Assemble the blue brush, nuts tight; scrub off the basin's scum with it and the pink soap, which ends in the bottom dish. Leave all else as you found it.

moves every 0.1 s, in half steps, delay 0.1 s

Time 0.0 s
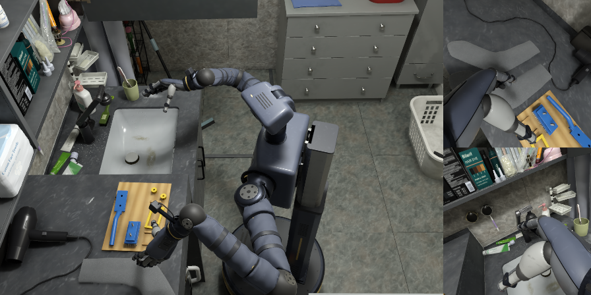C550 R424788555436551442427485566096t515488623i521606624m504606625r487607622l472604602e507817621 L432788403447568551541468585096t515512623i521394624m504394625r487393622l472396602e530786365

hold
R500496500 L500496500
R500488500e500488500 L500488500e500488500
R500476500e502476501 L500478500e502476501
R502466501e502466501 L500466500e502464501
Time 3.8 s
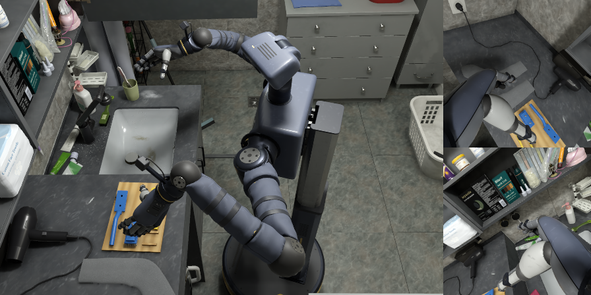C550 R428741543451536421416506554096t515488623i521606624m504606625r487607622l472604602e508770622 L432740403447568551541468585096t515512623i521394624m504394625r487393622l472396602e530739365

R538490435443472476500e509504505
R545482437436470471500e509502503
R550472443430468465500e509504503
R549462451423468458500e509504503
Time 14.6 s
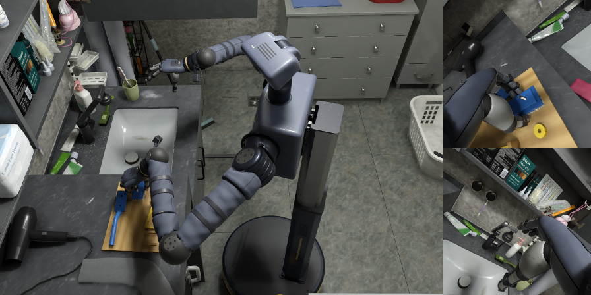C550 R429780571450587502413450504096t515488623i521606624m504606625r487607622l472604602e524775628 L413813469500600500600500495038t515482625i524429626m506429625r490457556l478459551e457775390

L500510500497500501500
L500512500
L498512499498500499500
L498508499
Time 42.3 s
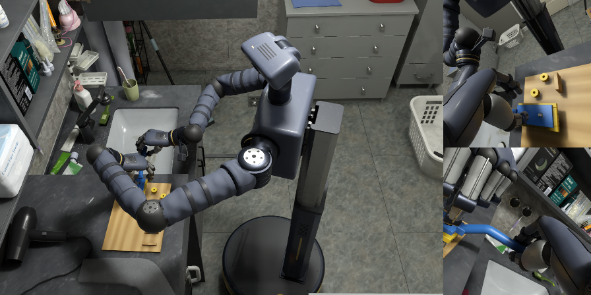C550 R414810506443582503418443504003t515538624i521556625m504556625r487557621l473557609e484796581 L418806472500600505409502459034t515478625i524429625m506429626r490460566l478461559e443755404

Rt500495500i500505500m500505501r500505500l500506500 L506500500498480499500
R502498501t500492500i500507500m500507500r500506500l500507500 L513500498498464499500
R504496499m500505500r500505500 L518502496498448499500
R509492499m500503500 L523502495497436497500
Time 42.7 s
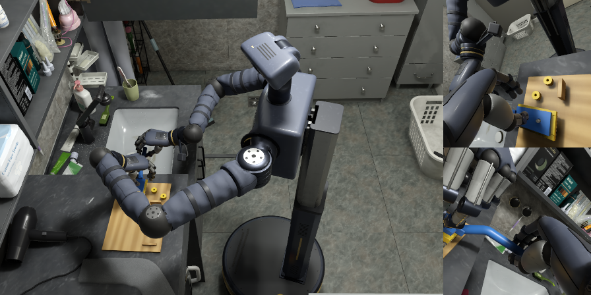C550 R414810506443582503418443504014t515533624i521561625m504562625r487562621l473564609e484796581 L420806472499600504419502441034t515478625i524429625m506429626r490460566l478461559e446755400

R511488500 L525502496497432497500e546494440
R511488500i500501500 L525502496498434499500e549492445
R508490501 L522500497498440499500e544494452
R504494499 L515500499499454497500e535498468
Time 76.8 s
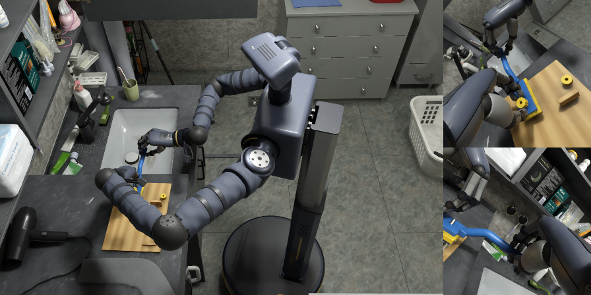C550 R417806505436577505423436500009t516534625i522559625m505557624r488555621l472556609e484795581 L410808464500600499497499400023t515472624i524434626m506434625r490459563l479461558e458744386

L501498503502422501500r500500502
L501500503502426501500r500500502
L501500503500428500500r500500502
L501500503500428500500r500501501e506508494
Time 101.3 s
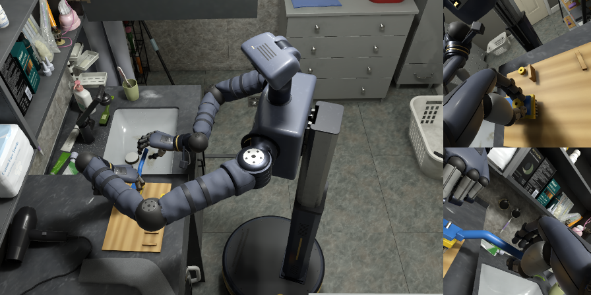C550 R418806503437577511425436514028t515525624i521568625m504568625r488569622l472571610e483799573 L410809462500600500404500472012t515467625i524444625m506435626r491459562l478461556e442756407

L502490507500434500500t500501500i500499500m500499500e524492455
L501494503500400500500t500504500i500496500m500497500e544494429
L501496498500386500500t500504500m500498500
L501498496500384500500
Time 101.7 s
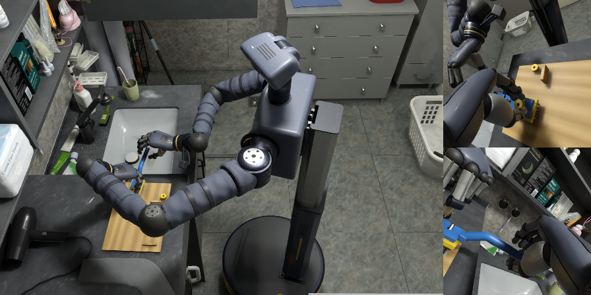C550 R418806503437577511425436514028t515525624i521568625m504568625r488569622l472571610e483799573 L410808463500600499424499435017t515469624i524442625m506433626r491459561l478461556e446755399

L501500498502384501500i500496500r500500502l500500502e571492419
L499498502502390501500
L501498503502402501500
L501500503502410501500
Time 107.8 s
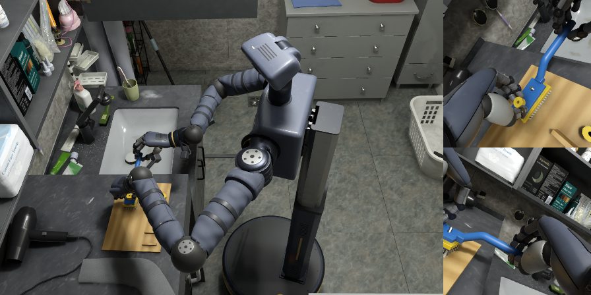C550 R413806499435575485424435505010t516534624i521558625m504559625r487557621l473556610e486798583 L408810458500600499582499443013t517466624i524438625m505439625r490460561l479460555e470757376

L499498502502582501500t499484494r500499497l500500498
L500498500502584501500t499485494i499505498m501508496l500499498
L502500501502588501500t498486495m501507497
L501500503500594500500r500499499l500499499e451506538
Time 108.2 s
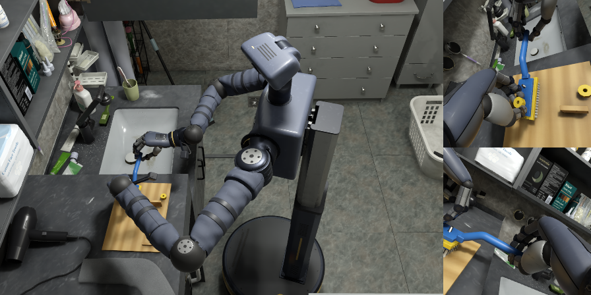C550 R413807500435575485424435506010t516534624i521558625m504559625r487557621l473556610e486798583 L408810458500600500535500407012t517466624i524439624m505439625r490459558l479460553e468758377

L501498503500602500500t498484495m500508497l500499499
L501498503500608500500t498483494i499506498r499499499
L503500503500610500500e430504573
L503498503500610500500
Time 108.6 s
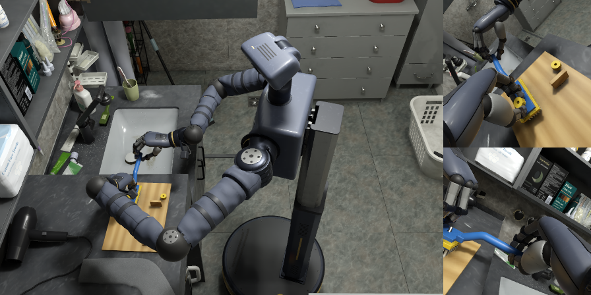C550 R413807500435575485424435506010t515534624i521558625m504559625r487557621l473556610e486798583 L408810458500600500464500407013t516467624i524439624m506439625r490458557l478459551e456760387

L502498501498610499500
L502500501497610501500
L501498503497610501500e455478575
L501498503497608501500e462450567
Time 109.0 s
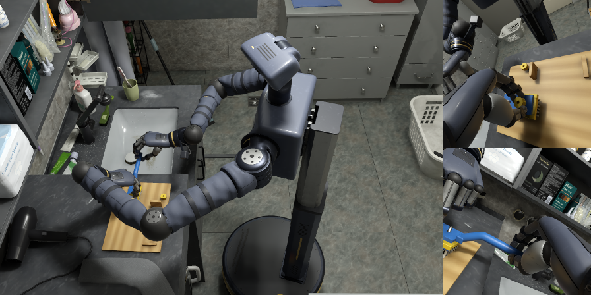C550 R412807500435575485424435506010t515534624i521558625m504559625r487557621l473556610e486798583 L408810458500600501408500461013t516467624i524439624m506439625r490458556l478458551e444761403

L502498501497606501500e473432560
L503498499496574501500t497484495i498505499r500499499e484446541
L501496498496532501500
hold
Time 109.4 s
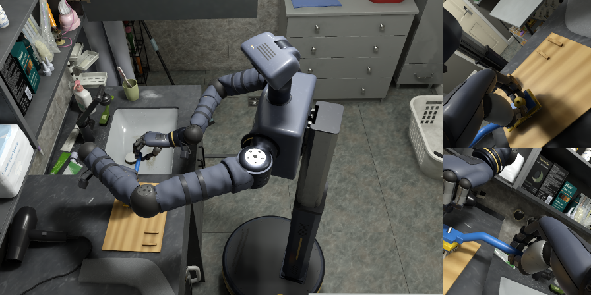C550 R413807500435575485424435505010t515533624i521558625m504559625r487557621l473556610e486798583 L408810458500600501404500529012t517466624i524438624m506439625r490458556l478458551e438750415

Lt496486495i499507498m500507497
Lt495488496i499506498m500506497
Lt495489496
Rt500518494m500493497 Li499505498
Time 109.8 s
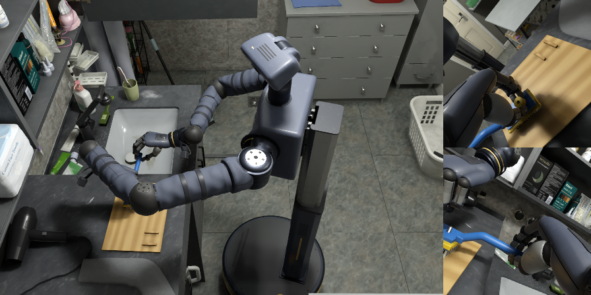C550 R412807499435575485424435505010t515533624i521558625m504559625r487557621l473556610e486798583 L407809458500600500405500531013t517466624i524438625m506439625r490457556l478458551e438749415

L504498501t495489496
Lt495488496
Lt495487495
Lt496486495i499506498m500507497
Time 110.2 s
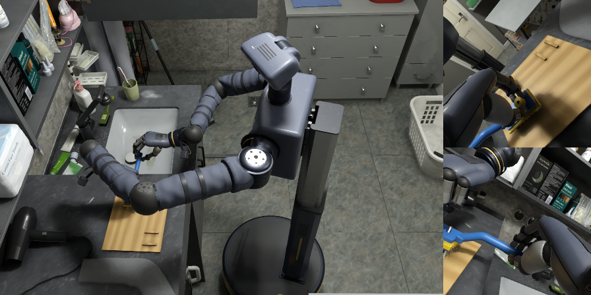C550 R413807500435575485424435505010t515533624i521558625m504559625r487557621l473556610e486798583 L408809458500600500405500531013t516467624i523438624m506439625r490457556l478458551e438749415

hold
Lt497492497i499504499m500504498
Lt500499500i500501500m500501500
Lt500501500i500499500m500499500
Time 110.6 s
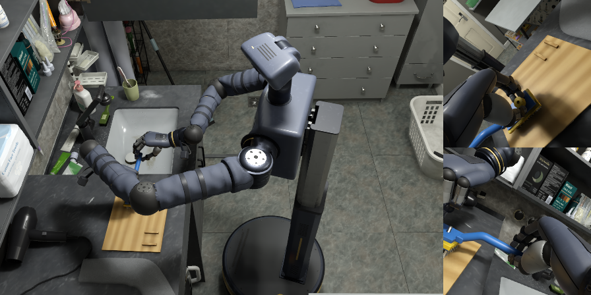C550 R413807500435575485424435505010t515533624i521558625m504559625r487557621l473556610e486798583 L408809458500600500405500531013t516467624i524438624m506439625r490457556l478458551e438749415

Lt500502500i500497500m500497500
hold
Lt500501500
L500496500500484500500
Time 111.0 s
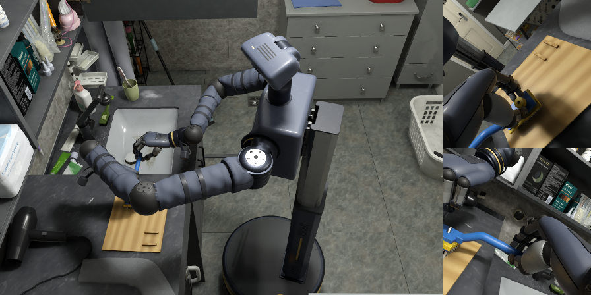C550 R413807499435575485424435505010t515533624i521558625m504559625r487557621l473556610e486798583 L408809458500600500405500532018t516469624i524435625m506436625r490457556l478458551e438749415

L500490500500442500500i500503500
L501488498500408500500t500501500i500502500m500499500r500500501e520502454
L501492498500394500500i500502500e529498440
L501496498502392501500e537500430
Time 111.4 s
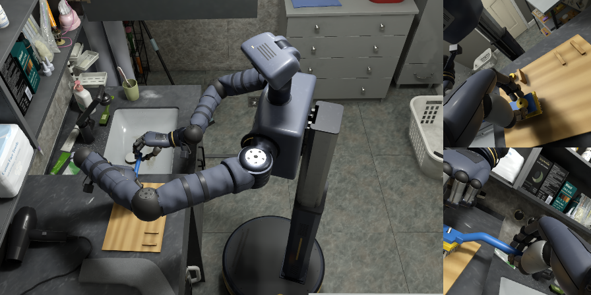C550 R412807500435575485424435505010t515533624i521558625m504559625r487557621l473556610e486798583 L408808458500600499401500486019t516470624i524437625m506435625r490457556l478458551e440750410

L500498500502392501500t499501500i500499500r500502503l500500503
L500496500502390501500t499501500i500498500r500503504l500501503
L500498500503390499500t499501500i500498501r500502507l501502506
L500500500503392499500t500501500i500498501m500499500e566500426
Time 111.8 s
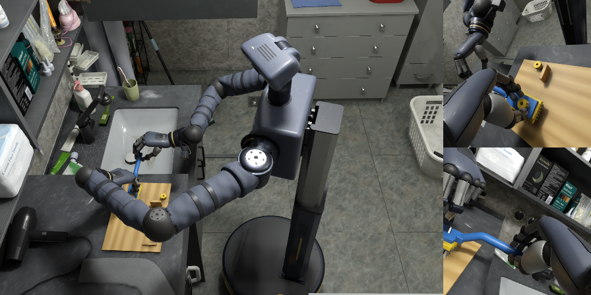C550 R412807499435575485424435505010t515533624i521558625m504559625r487557621l473556610e486798583 L408807458500600499441499419021t515471624i524436625m506435625r490460560l478459554e449750395

L500500500502392501500t500501500r500500504l500500503
L502498501501394503500r500500502l500500502
L501498503502404501500r500500502
L501498503502414501500l501501502
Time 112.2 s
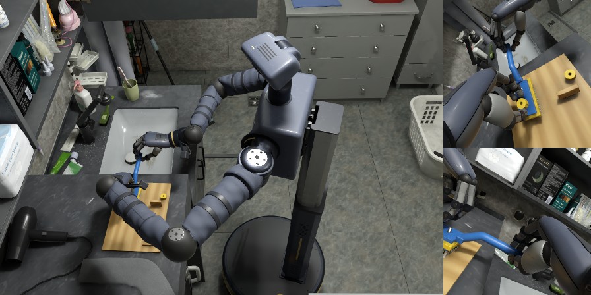C550 R413807499435575485424435505010t515533624i521558625m504559625r487557621l473556610e486798583 L408807458500600499515499401023t515472624i524434625m506434625r490460565l478460558e463750381

L499498502500418500500e531494479
L499500502500422500500
L501500503500422500500
L502500501500420500500
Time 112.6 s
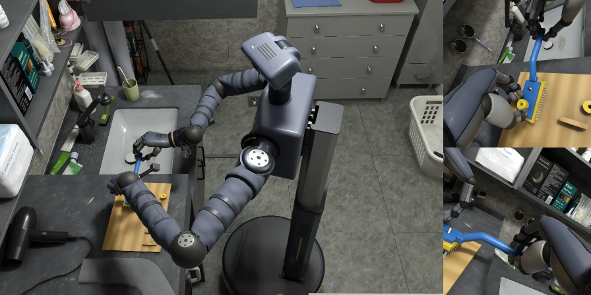C550 R413807499435575485424435505010t515533624i521558625m504559625r487557621l473556610e486798583 L408807458501600500567499426023t515472624i524434625m506434625r490460566l479461560e470750376

L500498500500418500500
L497502501500414500500e464508525
L497510501500406500500
L497516501499412502500
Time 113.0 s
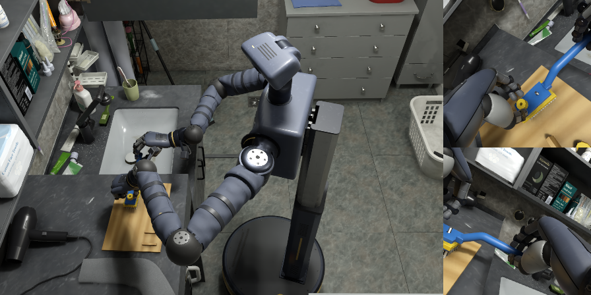C550 R413806499435575485424435505010t515533624i521558625m504559625r487557621l473556610e486798583 L408808458501600501598500479023t515472624i524434626m506434625r490460566l479461560e466750378

L497508501497448501500
L500502500498482499500
hold
hold
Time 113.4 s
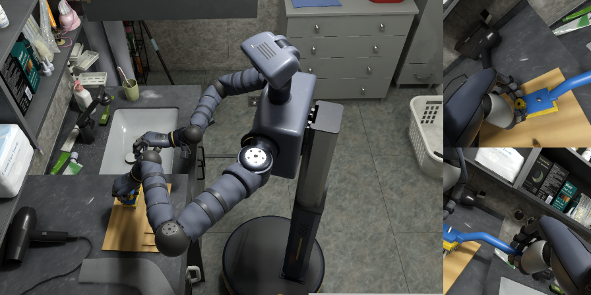C550 R412807500435575485424435505010t515533624i521558625m504559625r487557621l473556610e486798583 L408809458500600500599500511023t515472624i524434626m506434625r490460566l479461560e459751384

hold
L499502502
hold
L497502501
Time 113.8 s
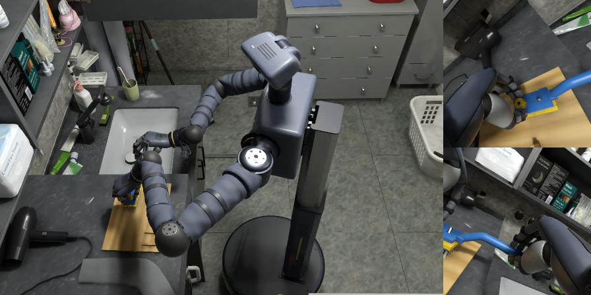C550 R413807500435575485424435505010t515533624i521558625m504559625r487557621l473556610e486798583 L408809458500600500599500511023t515472624i524434626m506434625r490460566l479461560e459751384

hold
hold
Lt500499500i500502500m500501500
Lt500496500i500505500m500504500
L501500498i500505500
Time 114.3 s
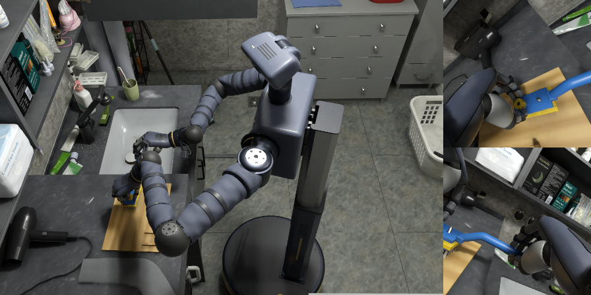C550 R413807499435575485424435505010t515533624i521558625m504559625r487557621l473556610e486798583 L407810458500600500599500511023t515472624i524435626m506434625r490460566l479461560e458751385

Lt500496500i500506500m500504500
Lt500501500i500506500m500504500
Li500501500m500505500
Lt500496499i500503499m500501500
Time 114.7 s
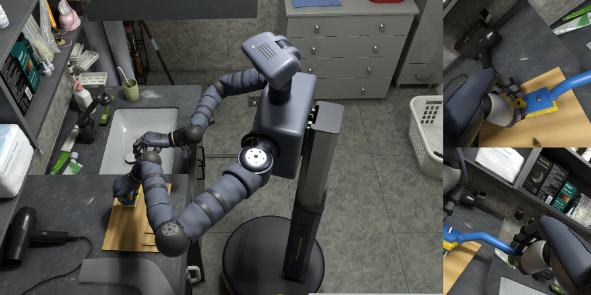C550 R413806499435575485424435505010t515533624i521558625m504559625r487557621l473556610e486798583 L407809458500600500599500511016t515470625i524440626m506438625r490460566l479461560e459751385

Lt501480494i498508497m500505497r500499498l500500498
Lt502471490i498513495m500509495r500500497
Lt502474490l501500497
Li497514495m499511495r500500497
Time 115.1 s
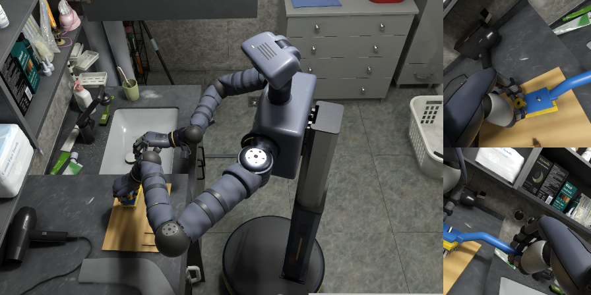C550 R413807499435575485424435505010t515533624i521558625m504559625r487557621l473556610e486798583 L407810458500600500599500511013t516468624i524441626m506439625r490460564l479461558e459751385

L500500500500524500500t502474490i497514494m499512494r500500497l501499497
Rm500493496r501498500 L502500501500558500500t502472489i496516494m499513494
L503500499500578500500t502470487i497518493m500514493r500500497l500500498
L501500498502582501500t501467485i496519492m499515493l500500498
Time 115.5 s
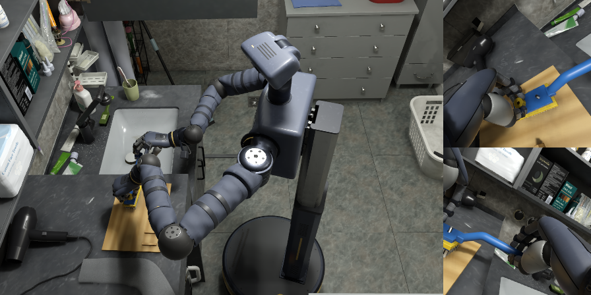C550 R413807500435575485424435506010t515533624i521558625m504559625r488557621l473556610e486798583 L408810458500600500600500492012t517467624i524441626m506440625r490460561l479460555e462752381

L500498500502558501500r500499497l500500498
L497498501501526503500l500499498
Lt498470486r500499498
hold
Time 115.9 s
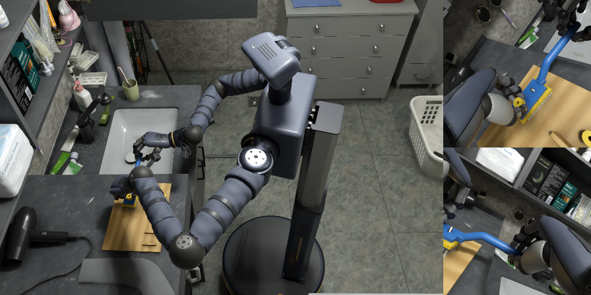C550 R413807499435575485424435505010t515533624i521558625m503558625r488557622l473556610e486798583 L408810458500600500588500453009t520465624i523441626m504440624r490459558l479460553e468753377

Lt497470486r500499499l500499499
hold
Lt496470486r499499499
L503498499
hold
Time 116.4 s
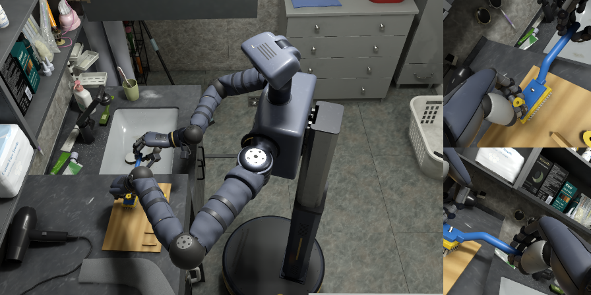C550 R413807499435575485424435505010t515533624i521558625m503558625r488557622l473556610e486798583 L407810458499600500588501453009t519465624i523441626m503440624r490458557l478459551e469753377

Lt495470486r500499499
hold
Lt494471486m502515492
L500500500500510500500
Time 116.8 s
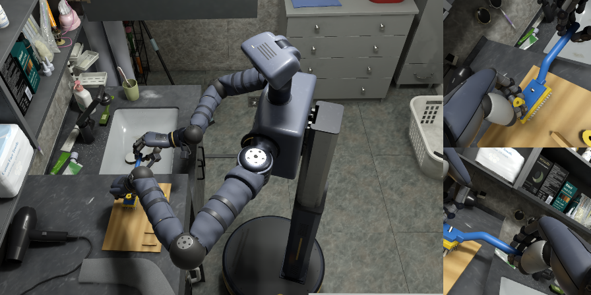C550 R413807499435575485424435505010t516533624i521558625m503558625r488557622l473556610e486798583 L408809458499600500588501453009t519465624i523441626m503440625r490457556l478459551e469753376

L500500500500540500500
L503498499500566500500
L501498498500558500500t493470486
L500498500502530501500
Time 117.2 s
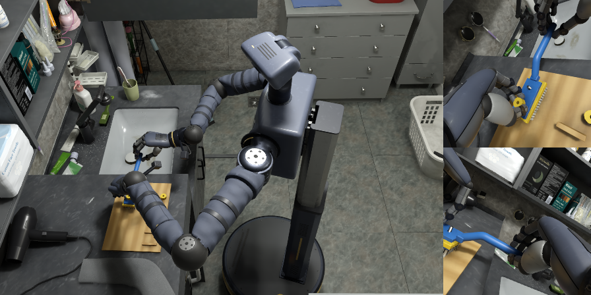C550 R413807499435575485424435505010t516533624i521558625m503558625r488557622l473556610e486798583 L408809458500600500570500428010t519465624i523441626m506439625r490457556l478459551e470753375

hold
hold
Lt491470486m500516492
Rt498519493m501494497r500497499
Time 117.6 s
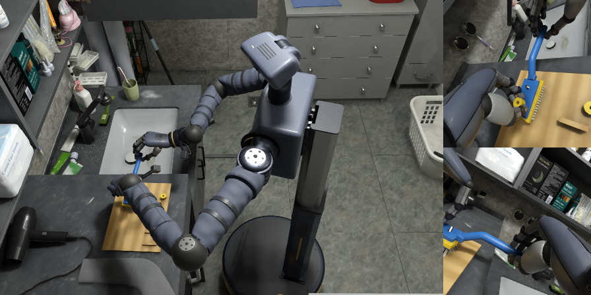C550 R413807500435575485424435505010t516533624i521558625m503558625r488557622l473556610e486798583 L408809458500600501564501424010t519465624i523441626m506439625r490457556l478459551e470753375

hold
L502500501498520499500
Re498500499 L502500501498550499500e488494509
L500500500500568500500
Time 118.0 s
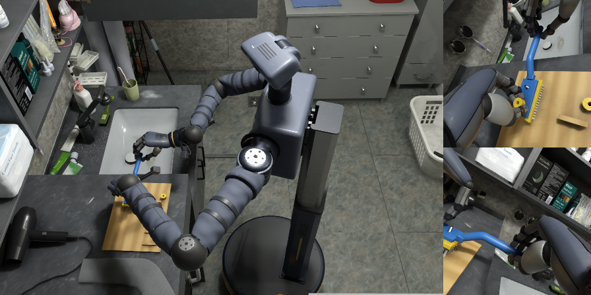C550 R413807499435575485424435505010t515533624i521558625m504558625r488556622l473556610e486798583 L408810458500600500557500418011t518466624i523441626m506439625r490457556l478459551e470753376

L500498500502552501500
Lm499513493
hold
hold
